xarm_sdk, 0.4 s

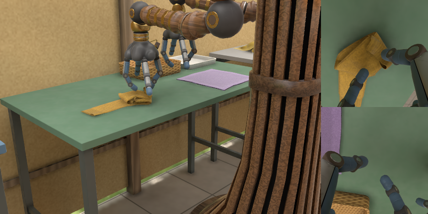R 446 0 116, 0 0 -100, 52 85 0, 41, tips 0 -31 179, 146 0 158, 0 30 179, -146 0 157. L 411 234 66, 0 0 -100, -50 -87 0, 42, tips 0 31 179, 146 0 157, 0 -31 179, -143 0 160. Base. Camera -675 1120 459, 70 -63 -33, -67 -74 -2
right.set_servo_cartesian([445.8, 0.2, 115.9, -179.8, 0.0, 148.5])
right.set_gripper_position(179)
right.move_thumb(0.0, -30.6, 178.6)
right.move_index(146.0, 0.0, 157.5)
right.move_middle(0.2, 30.1, 179.2)
right.move_ring(-146.2, 0.0, 157.4)
left.set_servo_cartesian([411.0, 234.4, 66.0, 179.9, 0.1, -30.0])
left.set_gripper_position(183)
left.move_thumb(0.0, 30.9, 178.7)
left.move_index(146.0, 0.0, 157.4)
left.move_middle(0.0, -30.7, 179.1)
left.move_ring(-142.9, 0.0, 160.4)
base.move(0.0, 0.0, 0.0)

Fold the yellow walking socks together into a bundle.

right.set_servo_cartesian([445.7, 0.0, 115.9, -179.8, 0.0, 148.5])
right.set_gripper_position(180)
right.move_thumb(0.0, -31.0, 179.0)
right.move_index(146.5, 0.0, 157.0)
right.move_middle(0.2, 30.9, 178.5)
right.move_ring(-146.4, 0.0, 157.0)
left.set_servo_cartesian([418.4, 288.3, 100.5, 180.0, 0.0, -16.1])
left.set_gripper_position(182)
left.move_thumb(0.0, 30.7, 178.6)
left.move_index(146.3, 0.0, 157.9)
left.move_middle(-0.1, -30.5, 179.2)
left.move_ring(-146.8, 0.0, 156.8)
